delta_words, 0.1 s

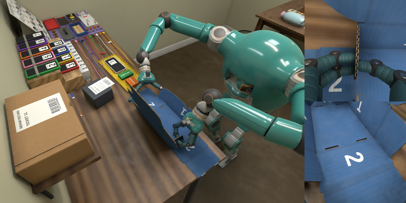R -24 717 648, 16 52 -84, -96 -10 -24, 126, tips 0 -102 126, 12 102 129, -12 101 130. L 97 702 395, -48 83 -29, -53 -2 84, 0, tips 0 9 128, 12 -6 129, -12 -6 130. Base. Camera 739, -1 75 66, 100 2 0

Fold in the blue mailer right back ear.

R left 2 down 1 near 1 tipaway 0t500500500i500500500m500502499 L left 1 down 11 near 2 tipright 1 open 1t500485490i500514492m500514492 B500500500
